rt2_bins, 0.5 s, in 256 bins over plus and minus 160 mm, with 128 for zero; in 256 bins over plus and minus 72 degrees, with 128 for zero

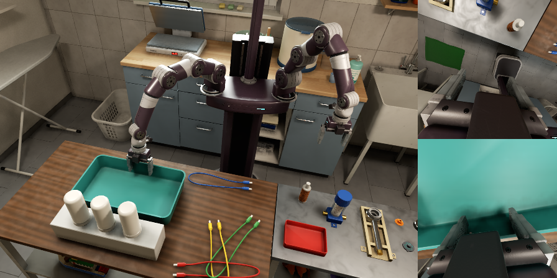R 460 -496 52, 15 -2 -99, -13 -99 0, 94. L 363 379 270, 0 0 -100, 0 -100 0, 94. Base. Camera 1420 -83 1148, -75 -6 -66, -11 99 3

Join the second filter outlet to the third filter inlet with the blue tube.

0 74 132 127 128 128 128 0 128 128 128 128 128 128 0 128 128 128
